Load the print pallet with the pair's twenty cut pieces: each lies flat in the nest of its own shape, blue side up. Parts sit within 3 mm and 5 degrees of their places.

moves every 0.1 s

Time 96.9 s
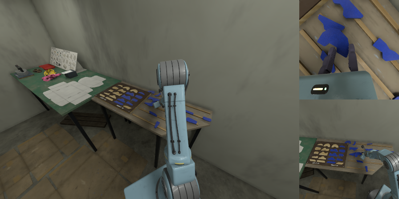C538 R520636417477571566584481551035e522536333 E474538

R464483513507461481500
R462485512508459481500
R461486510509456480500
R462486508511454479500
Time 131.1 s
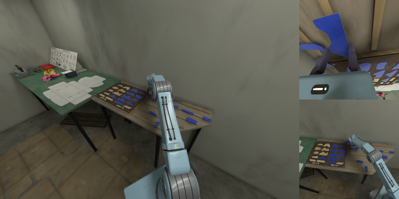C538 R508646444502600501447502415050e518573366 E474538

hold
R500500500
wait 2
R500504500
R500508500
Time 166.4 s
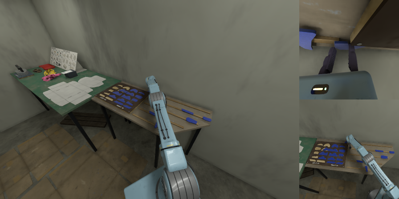C538 R507650479506589545400504504034e513597375 E474538

hold
R500487500
R500474499500499500500
R503474493500498500500
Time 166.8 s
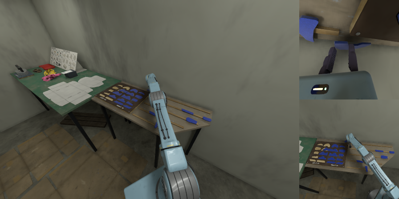C538 R507642478505589546400504503034e513595374 E474538

R505483486500496501500
R507490479501494501500
R509494475502493501500
R509498472502492501500
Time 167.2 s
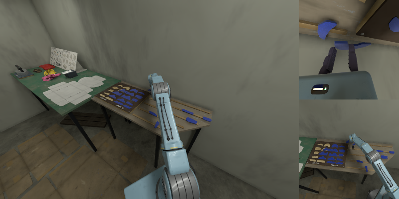C538 R510639470501588547400503496033e516575368 E474538

R510499469502492502500
R512500464502490502500
R513501460502489502500
R513504459503489502500
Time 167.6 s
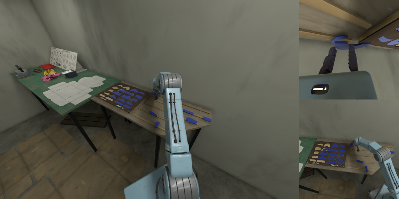C538 R516639453490586550402501479033e526559358 E474538

R513508460503489502500
R511514468502491501500
R507517478502494501500
R503512489501497501500
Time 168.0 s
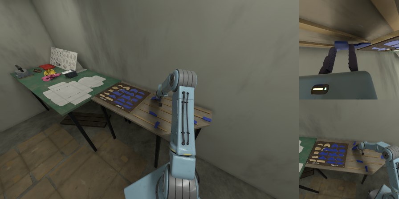C538 R520645441483584552405500468033e539552352 E474538

hold
hold
hold
R500505500
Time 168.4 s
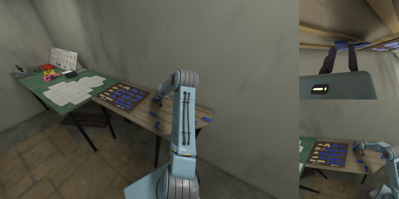C538 R520645441483584552405500468033e540552352 E474538

R500508500
R500509500
R500507500
R500505500
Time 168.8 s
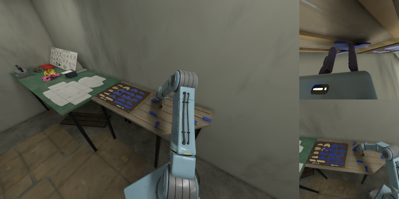C538 R520649441483584552405500468033e540554353 E474538

hold
hold
R500501500500500500505
hold
hold
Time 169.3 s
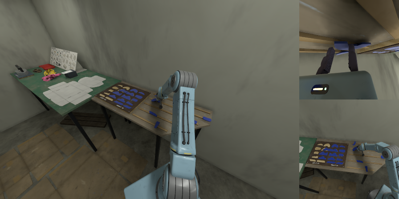C538 R520649441483584552405500468039e540554354 E474538

R500500500
hold
R499500500
R499499500
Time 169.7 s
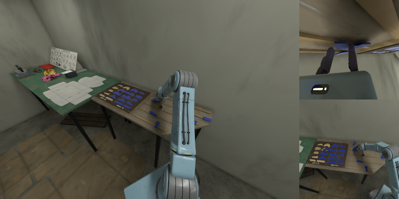C538 R520649441483584552405500468039e540554354 E474538

R499499500
hold
hold
R500494500
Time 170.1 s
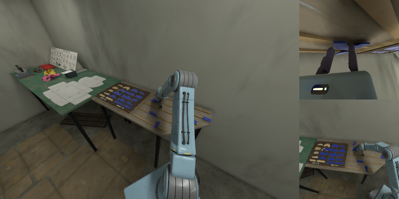C538 R520649440483584552405500468039e540554353 E474538

R500487499500501501503
R500479498498506505500
R499474496495513511500
R498475493491522518500
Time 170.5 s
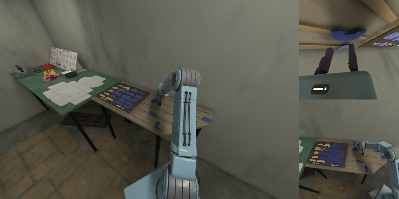C538 R519640439480584550402488482042e540550350 E474538

R497480491489528523500
R496486492488532527500
R495490493487535529500
R495494495486536530500
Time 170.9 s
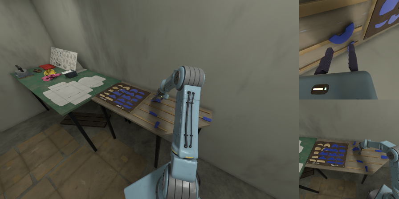C538 R517634436469583547420451534042e542546346 E474538

R495495497486535530500
R497497500487535531500
R498497502488535531500
R500499504488535531500
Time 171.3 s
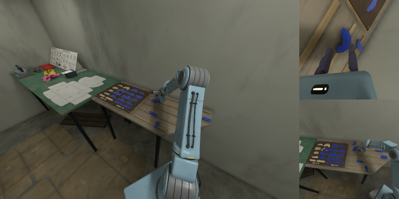C538 R516633436458575551478437574042e546546345 E474538

R502500505488535530500
R505503507489534529500
R507504508490531528500
R509505508492526524500
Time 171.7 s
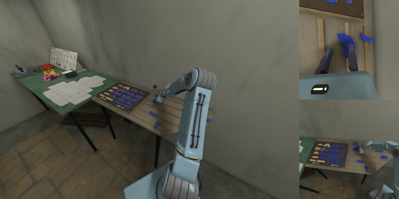C538 R518634438455566560535451580042e554549346 E474538

R508504506495520518500
R507504505496517515500
R508505505496516514500e501503503
R508506505496516515500e484497504
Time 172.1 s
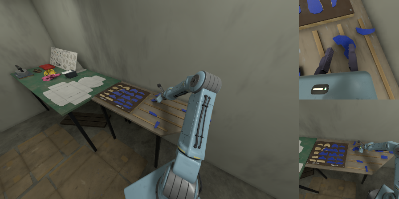C538 R521636441457560567566470569042e561553347 E474538

R511508507495521518500
R516511508495524520500
R514514506497519516500
R510514503498513511500
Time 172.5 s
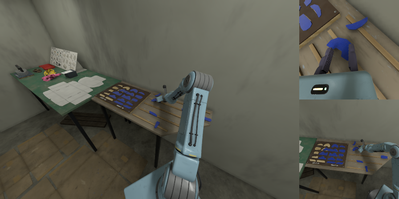C538 R527641444464554576590497544042e555554350 E474538

R505508501
R501503500500502501500
R500500500
hold
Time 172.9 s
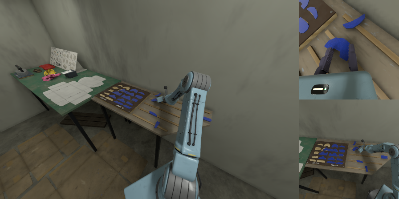C538 R528642444465553577591499541042e554555351 E474538

hold
R500507500
R500513500
R500514500
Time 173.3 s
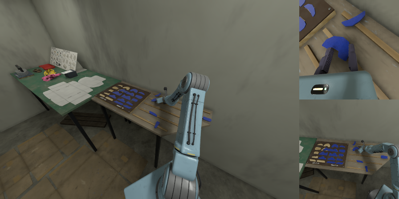C538 R528646444466553577591499541042e553556353 E474538

R500510500
R499507500500500501500
R500505500
hold
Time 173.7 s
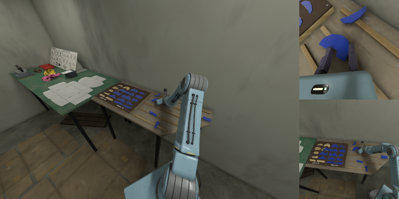C538 R528649444465553577591500541042e553558354 E474538

R500501500
R500500500500500500490
hold
hold
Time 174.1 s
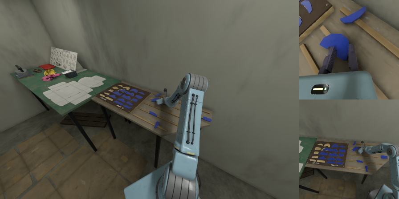C538 R528649444465553577591500541034e553558355 E474538

hold
hold
R500500500500500500497
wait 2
R500494500
R499487501501499499500
R492476504503494494500e502490491
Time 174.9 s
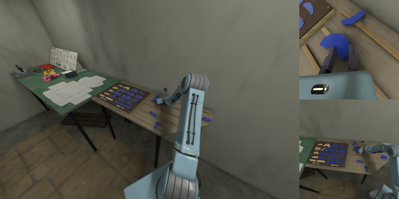C538 R528646444465553577591499542034e553557353 E474538

R484470508507487489500
R475467511512478482500
R469470513515472477500
R465473514518469474500
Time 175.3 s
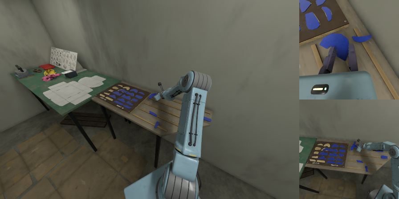C538 R518633448455551574571470564034e553554351 E474538

R465476513520468473500e490502505
R464479511521467472500e486503506
R464480510523466471500
R466483509525466471500
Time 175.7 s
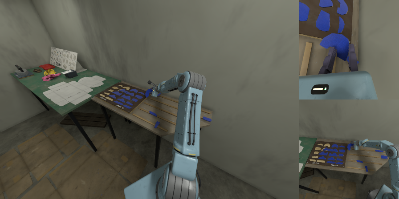C538 R502623453442550564514428568034e548555353 E474538

R467487508526466471500
R469492508526467472500
R471497507526468472500
R473502507527468472500
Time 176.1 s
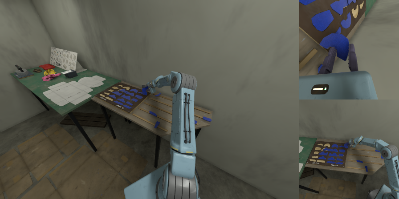C538 R489619457435554553453416527034e541559358 E474538

R475505507528468472500
R476509508528469473500
R478511508528469473500
R480513509528470473500
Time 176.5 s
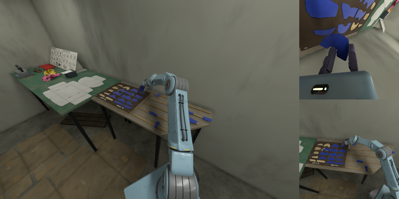C538 R479622460434559547426439473034e535566363 E474538

R481514510529470473500
R483514511529470473500
R485514512528470473500
R486513512528470472500
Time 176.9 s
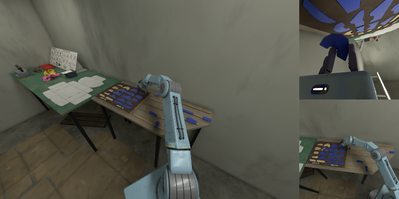C538 R472628464439566545436493424034e528575368 E474538

R487512513528471472500
R488511514527471472500
R489511515527472471500
R491510516527473471500
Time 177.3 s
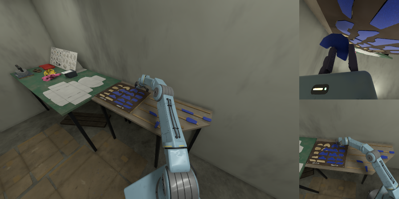C538 R465634471450571549491552415034e520583371 E474538

R491508516526473471500
R492508517526474469500
R493506517525475469500
R493504517524475468500
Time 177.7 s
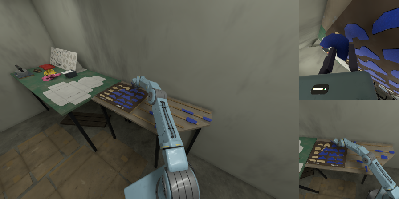C538 R462637478461571559549570448034e512591373 E474538

R494504518524476467500
R494503517524477467500
R495503516522479466500
R496503514520481468500
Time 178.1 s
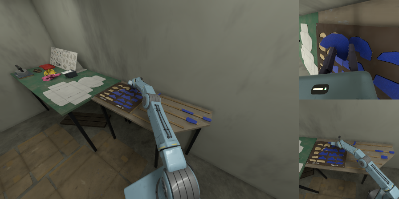C538 R459638485473564572590544494034e503600373 E474538

R496503512518484471500
R498505510513489478500
R497509506509493484500
R500507504505496491500
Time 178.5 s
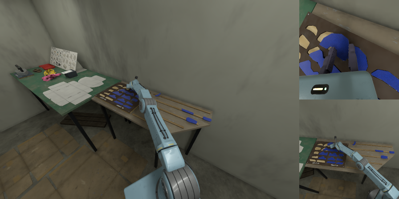C538 R458640489480557579598512516034e498607373 E474538

hold
hold
hold
R500505500
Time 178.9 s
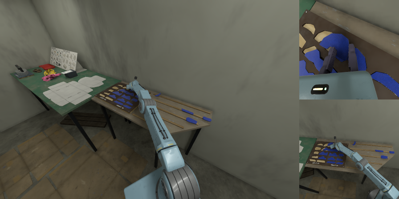C538 R458641490481556581598506519034e498608373 E474538

R500509500
R500510500
R500507500
R500506500
